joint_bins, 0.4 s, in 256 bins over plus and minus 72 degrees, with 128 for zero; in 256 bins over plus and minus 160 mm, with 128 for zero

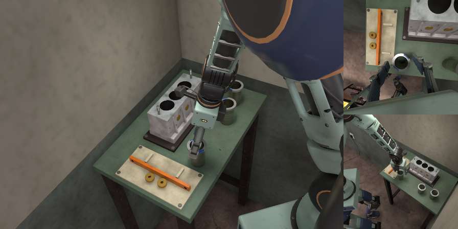R joints -34 26 -18 129 47 24 -88, 408 169 902, 10 21 -97, 89 -45 0, 78. Torso joints 386. Base. Camera -188 311 1643, 70 -9 -71, -23 -97 -10

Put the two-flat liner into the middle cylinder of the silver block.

128 128 128 128 128 128 128 84 128 128 128 128
